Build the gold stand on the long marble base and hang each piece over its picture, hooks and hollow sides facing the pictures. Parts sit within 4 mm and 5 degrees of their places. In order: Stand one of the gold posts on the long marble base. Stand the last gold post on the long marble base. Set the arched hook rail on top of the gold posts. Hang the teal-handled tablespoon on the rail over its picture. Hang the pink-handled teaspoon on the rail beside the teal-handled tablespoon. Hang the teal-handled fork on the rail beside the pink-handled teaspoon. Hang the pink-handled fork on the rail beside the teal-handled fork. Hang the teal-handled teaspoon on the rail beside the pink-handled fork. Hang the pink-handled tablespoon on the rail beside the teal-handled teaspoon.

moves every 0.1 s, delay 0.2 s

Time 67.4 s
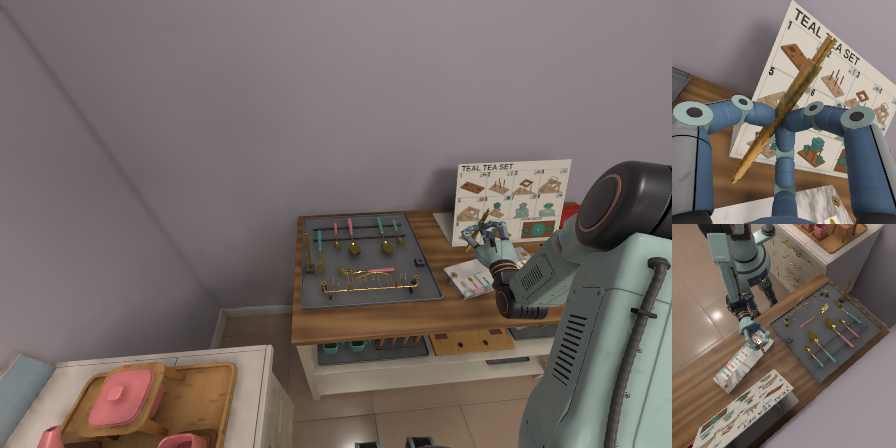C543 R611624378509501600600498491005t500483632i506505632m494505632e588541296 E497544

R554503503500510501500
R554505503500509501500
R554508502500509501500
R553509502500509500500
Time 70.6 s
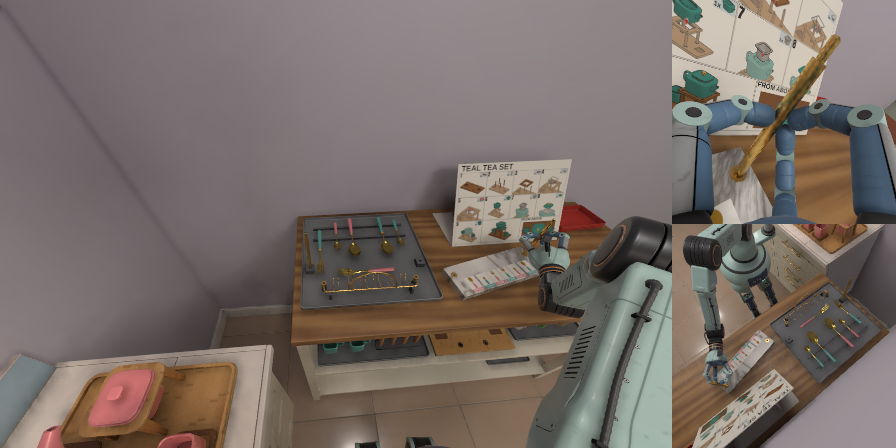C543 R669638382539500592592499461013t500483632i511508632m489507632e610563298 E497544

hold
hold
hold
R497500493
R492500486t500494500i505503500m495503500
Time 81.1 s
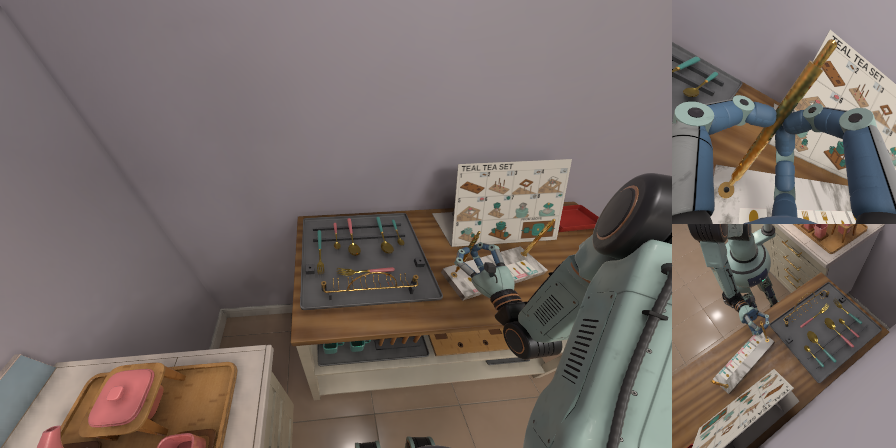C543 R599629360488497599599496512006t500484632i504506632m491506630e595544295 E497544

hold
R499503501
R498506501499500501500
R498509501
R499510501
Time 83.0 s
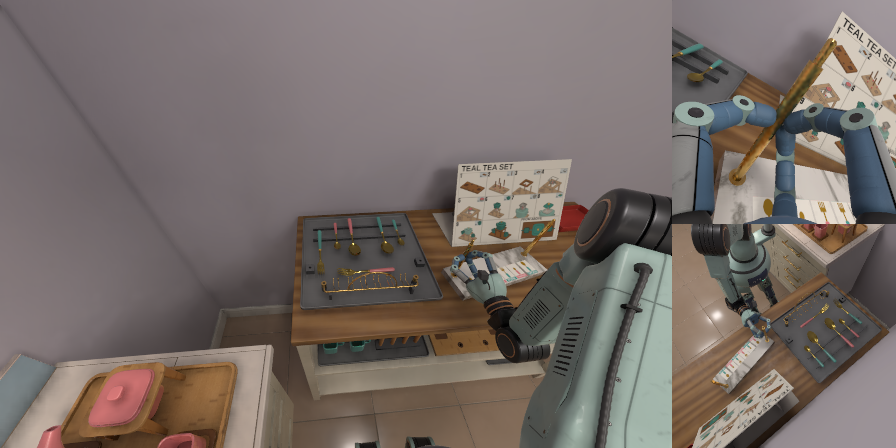C543 R598637361488498599599497512007t500484632i505506632m491507631e598553300 E497544

Rt500498500i509502501m496502501
Rt500499500i503501500
hold
Ri498500500
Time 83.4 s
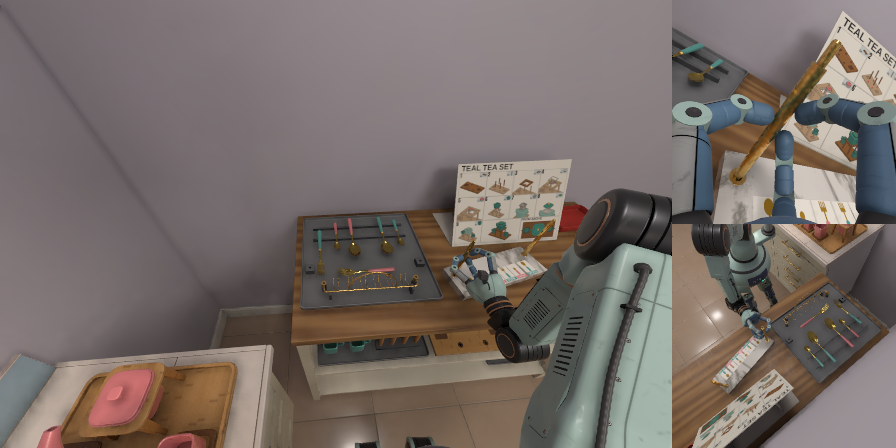C543 R598638361488498599599497512022t500481633i517510633m484510632e598553300 E497544

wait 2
R500500492
R501500484499500499500t500499500i501500500m499500500
R500500480497500497500
R496499481495500494500
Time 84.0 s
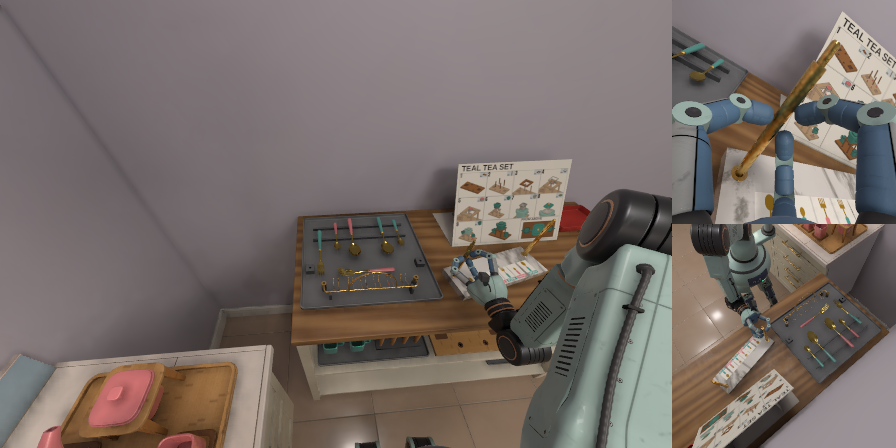C543 R598638359488498599599497512021t500481633i516510633m484510632e599553300 E497544

R489498490490499488500
R482496501486498483500
R477494506484497479500
R476494507483496478500
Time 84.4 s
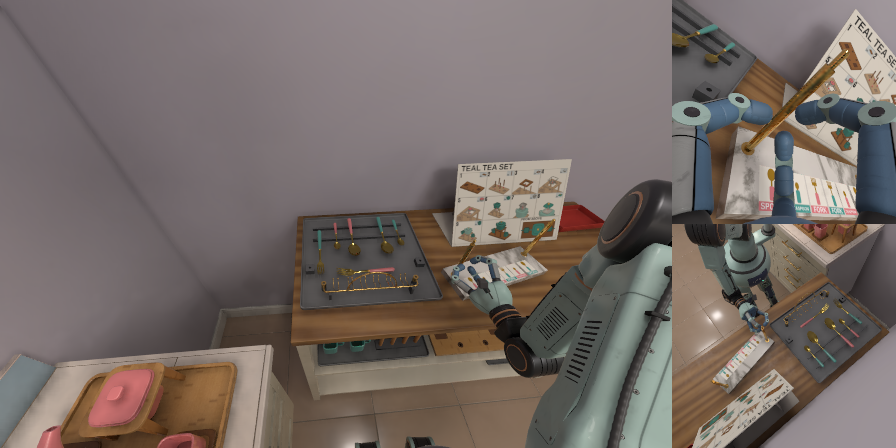C543 R595637353488511599598485514023t500480633i517510633m483510632e597547295 E497544

R475495507483494478500
R474495507484493477500
R473495506484493478500
R472494505484492479500
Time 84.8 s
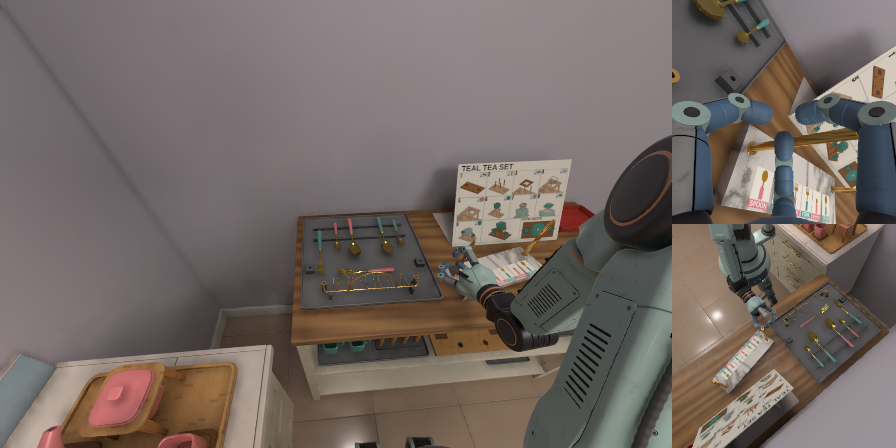C543 R586636355489535593589461525023t500480633i517510633m483510632e580529287 E497544

R471494504483491479500
R470495504483490480500
R469495504482489481500
R470495502481490483500
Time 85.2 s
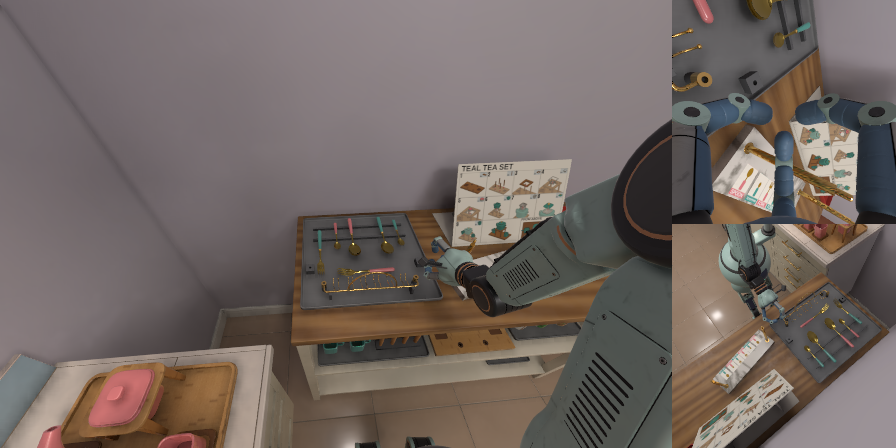C543 R572634357495561579564441549023t500480633i517510633m483510632e563518275 E497544

R476496500485492489500
R484498499489494494500
R490499500492496495500
R491498501493497495500
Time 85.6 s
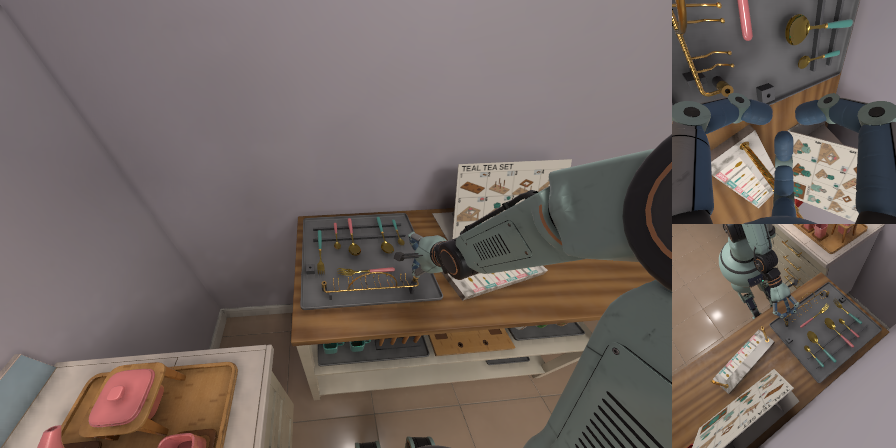C543 R561633358500578563544444570023t500480633i517510633m483510632e556514267 E497544

R487499500493497496500
R485499499491495496500
R479498499485492495500
R471496498479490494500
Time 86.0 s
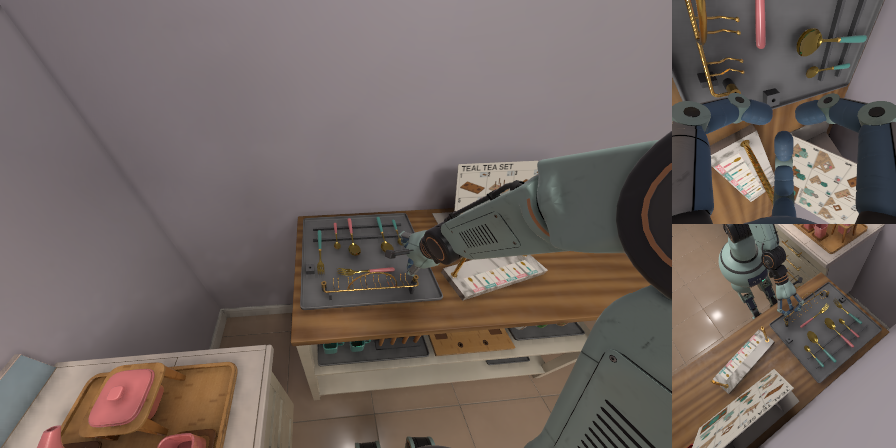C543 R556632357503584553535449578023t500480633i517510633m483510632e554514266 E497544

R468495496476489494500
R468495495474488496500
R470496495474488498500
R473497494474489500500
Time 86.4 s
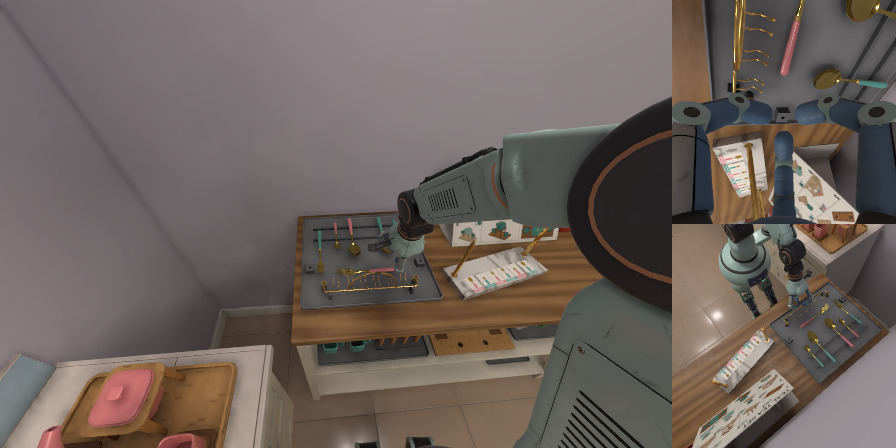C543 R544630355505597525518474595023t500480633i517510633m483510632e551516270 E497544

R474498493474489502500
R475498493476490504500
R481498495481492504500
R489499496487495503500
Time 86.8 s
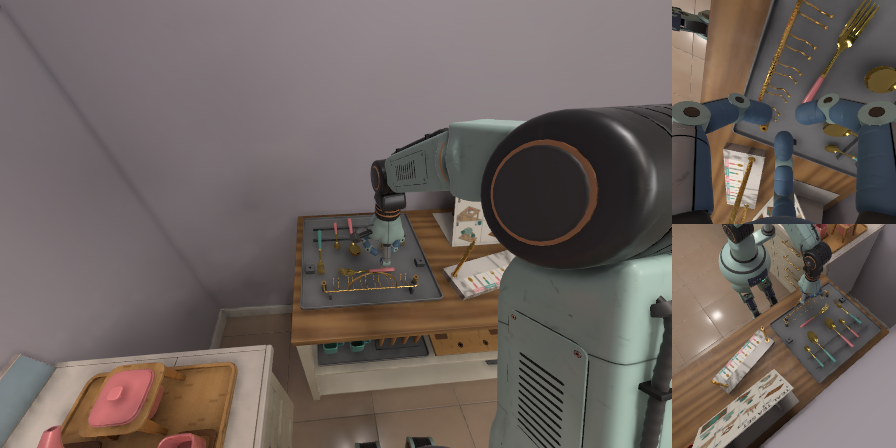C543 R533629352504600492503508600023t500480633i517510633m483510632e546523283 E497544

hold
R499500499498499501500
hold
hold
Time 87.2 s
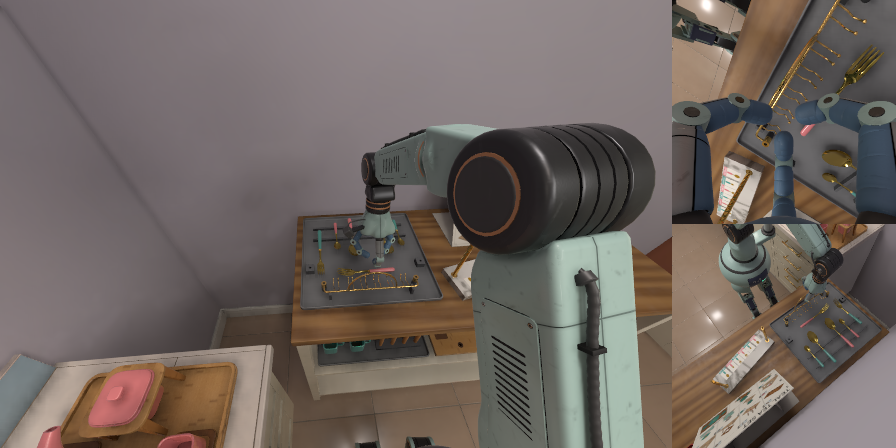C543 R527628349501596472494528596023t500480633i517510633m483510632e543529291 E497544

R502506497500500499500t500501500
R504512494501500499500t500503498i496498498m504498498
R504517492t500503500i498499500m502499500
R504520491t500503499i495497498m504498498
